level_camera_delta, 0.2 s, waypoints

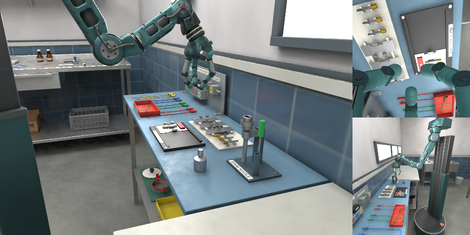R 70 183 909, -4 99 15, -91 -10 40, 32, tips 0 -24 153, 21 12 153, -21 12 153. Base. Camera 406, 0 32 95, 100 0 0

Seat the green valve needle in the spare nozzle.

R529501453496502499501i501500500m500500500 B500500500
